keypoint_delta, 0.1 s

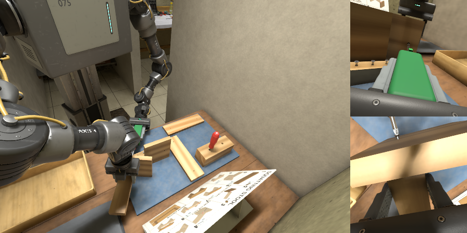R -140 635 301, -2 100 -3, 100 2 -2, 55. L -136 641 522, 0 0 -100, -100 -1 0, 42. Base. Camera 723, 6 68 73, 100 -9 0

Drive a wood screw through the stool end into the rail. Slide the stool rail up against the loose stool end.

R502500508506500508487501509 L500497487510501499490500499 B500500500
